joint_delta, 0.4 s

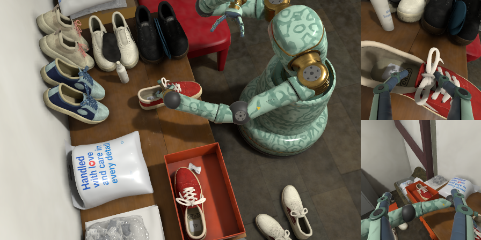R joints 100 26 -22 137 69 -82 136, 382 0 431, 54 83 -14, 82 -56 -10, 83, tips 0 -50 96, 0 49 97. L joints 88 7 -53 50 -94 68 -136, 613 -56 82, 10 -71 -69, -96 -25 12, 37, tips 0 24 96, 0 -24 97. Torso joints 9. Camera 655 619 1250, -6 -41 -91, -97 25 -5

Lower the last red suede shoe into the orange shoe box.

L499502500503500500501478t500494500i500507500
